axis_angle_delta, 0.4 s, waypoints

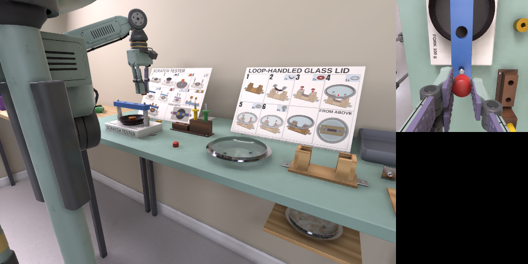R 638 81 190, 0 -1 -100, 97 -24 0, 20. Base. Camera -67 -413 274, 89 33 -31, 34 -94 -2

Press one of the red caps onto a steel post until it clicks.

position: 0.0 0.0 -0.8; gripper: 0.9
base: 0.0 0.0 0.0
